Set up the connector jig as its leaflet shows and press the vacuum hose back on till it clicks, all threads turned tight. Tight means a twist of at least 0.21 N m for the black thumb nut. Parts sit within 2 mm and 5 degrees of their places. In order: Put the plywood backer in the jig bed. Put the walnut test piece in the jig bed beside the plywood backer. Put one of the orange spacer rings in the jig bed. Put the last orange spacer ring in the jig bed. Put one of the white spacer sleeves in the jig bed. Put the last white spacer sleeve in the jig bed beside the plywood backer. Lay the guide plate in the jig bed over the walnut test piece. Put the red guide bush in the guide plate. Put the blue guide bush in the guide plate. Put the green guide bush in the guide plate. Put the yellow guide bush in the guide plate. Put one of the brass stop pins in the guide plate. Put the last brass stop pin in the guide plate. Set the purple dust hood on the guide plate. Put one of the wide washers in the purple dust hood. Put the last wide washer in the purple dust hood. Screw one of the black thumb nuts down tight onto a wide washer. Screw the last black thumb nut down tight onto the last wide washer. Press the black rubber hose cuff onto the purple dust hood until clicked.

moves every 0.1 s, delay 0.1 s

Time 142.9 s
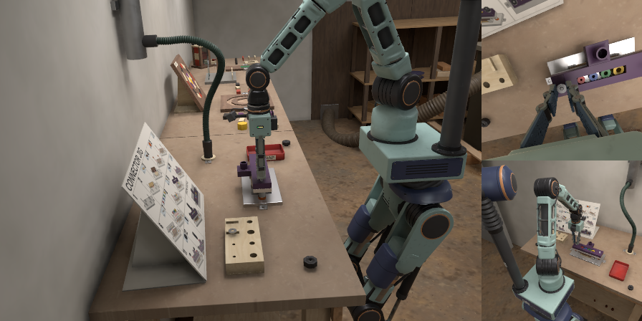C523 R510634537500600500497500600021e574504538

hold
R500501501
hold
R500500500
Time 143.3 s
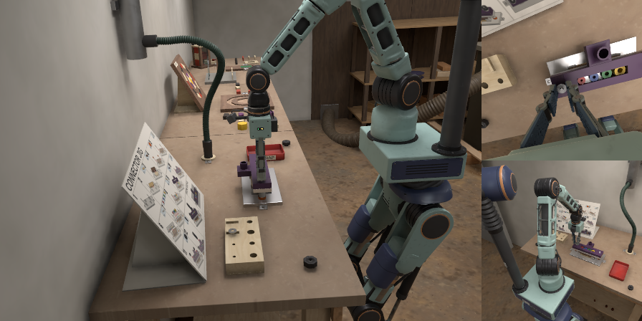C523 R510635537500600500497500600021e573504538

hold
R500504500
R500507500
R500505500
hold
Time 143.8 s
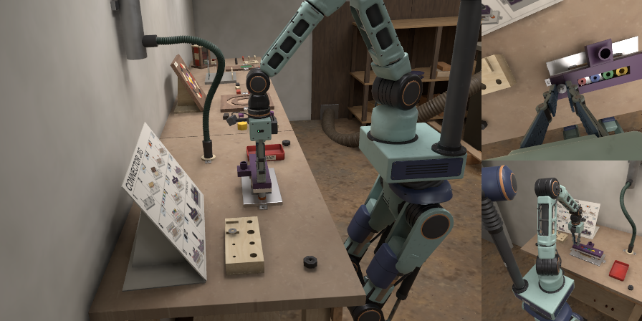C523 R510637537500600500497500600021e572505538

hold
R500500500500500500510
R500500500500500500509
hold
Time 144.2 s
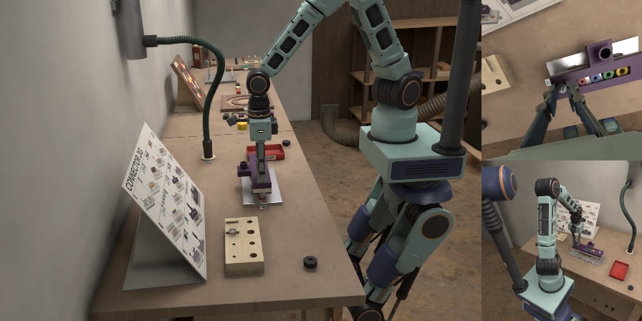C523 R510637537500600500497500600026e572505538

hold
hold
R500496500
R500491499
R499484496
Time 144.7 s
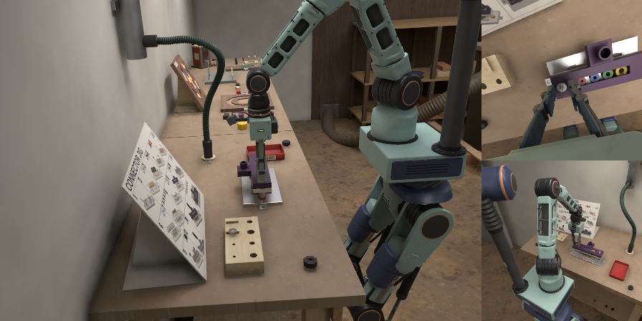C523 R510636537500600500497500600030e572505538

R497479491500500500505
R493478479
R489483467
R486491456
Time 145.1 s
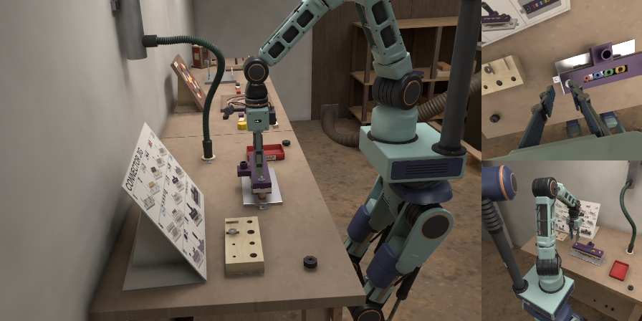C523 R508627531499600500498500600035e576503538

R483497451500499500500
R483502449500499500500
R483506449
R482508448
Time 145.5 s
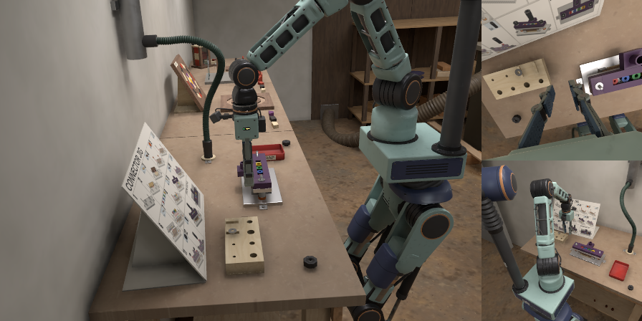C523 R499626510500600501497499600035e572508529

R483509449e485524471
R485511452
R486514457
R490514470
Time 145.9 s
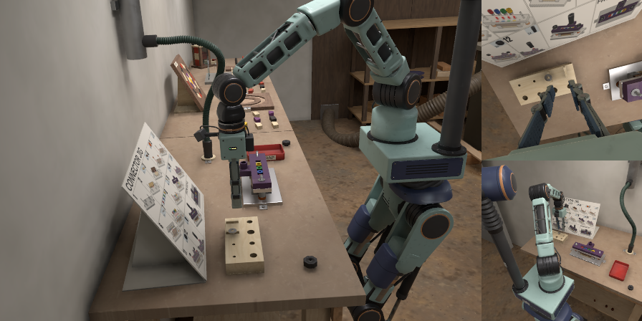C523 R491631488500600501497499600035e564518517

R494512484
R497507494
R499503498
hold
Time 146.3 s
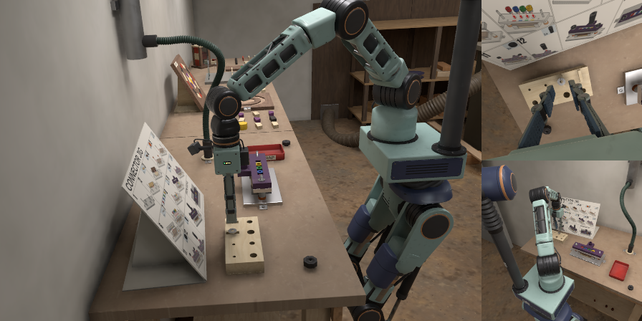C523 R488635482500600501497499600035e560525512

hold
hold
R500510500500498500500
R500521500
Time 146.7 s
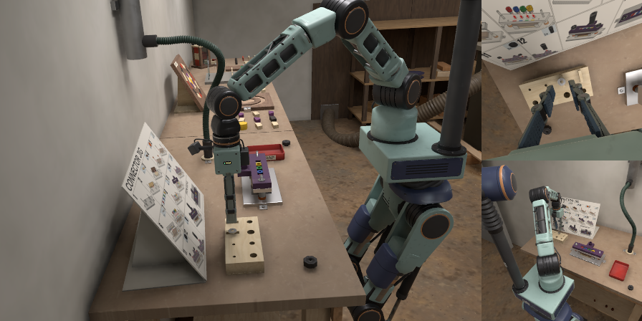C523 R488635482499600500496500600035e561525512

R499525500500499500500
R500521501500499500500
R500513501
R500508501500500500484
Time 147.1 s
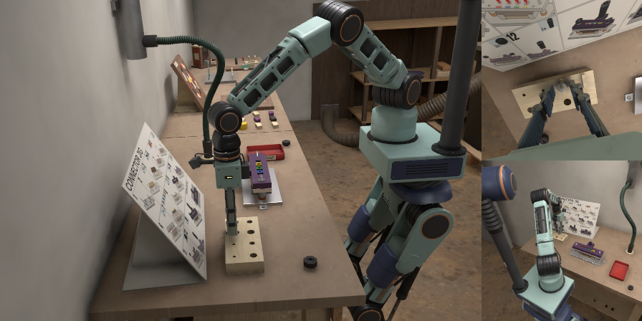C523 R489645482500600501494499600035e558529511

R500503500500501500500
R500500500500502500500
hold
hold
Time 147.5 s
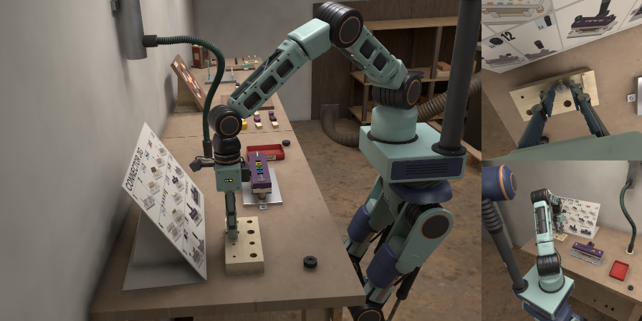C523 R488646482500600501496499600035e557530510

hold
hold
R500500500500500500496
hold
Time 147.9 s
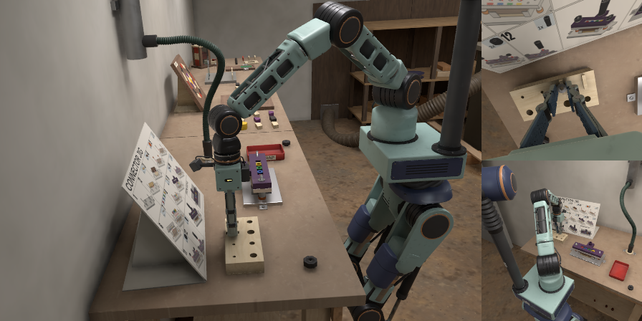C523 R488646482500600501496499600021e557530510

hold
R500497500
R500493502
R501488511
R503487523
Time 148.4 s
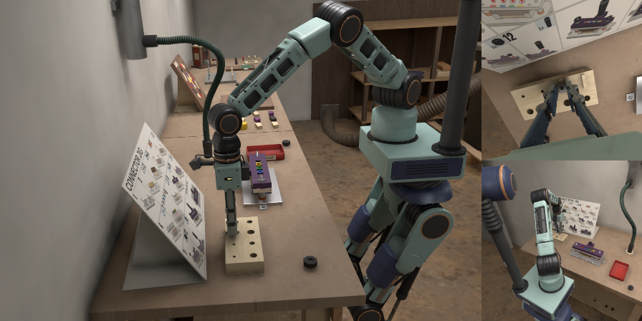C523 R488645482500600501496499600021e558529511

R505486535
R507486545
R508488550
R508489550
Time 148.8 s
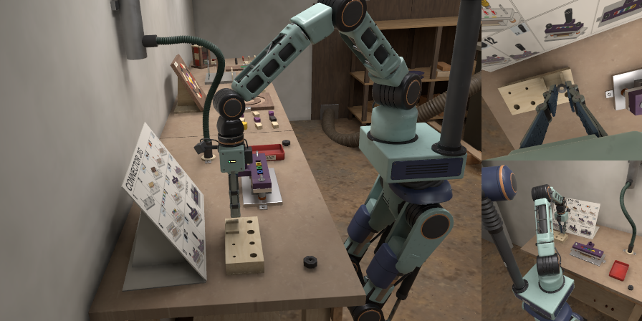C523 R491639496499600500496500600021e561520519

R507490549
R507491549501501499500e508485520
R508492549e508487519
R507492550e508487521
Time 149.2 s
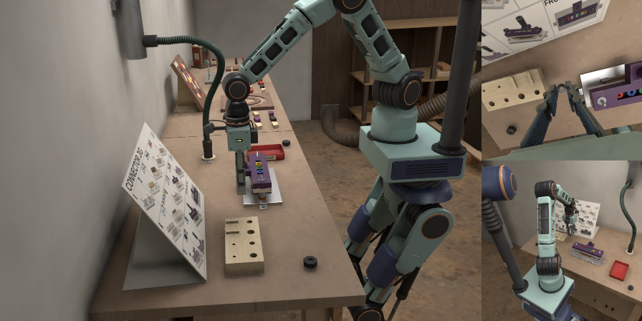C523 R495635515500600500496500600021e565512529

R507492550500500500500e507488522
R507492550
R507493550
R507494549
